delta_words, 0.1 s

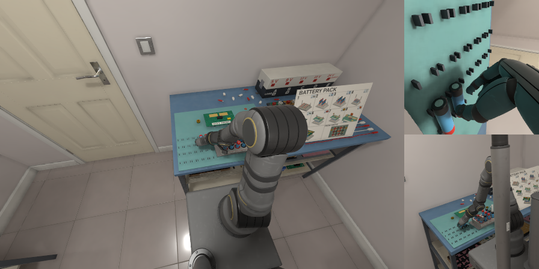R -1 618 430, 0 73 68, -97 17 -18, 13, tips 13 21 105, 12 57 106, 6 37 62. Base. Camera 652, 0 79 61, 100 0 0

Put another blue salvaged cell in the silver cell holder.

R down 12 tipaway 0 close 4t500504500i500495500m500500500 B500500500
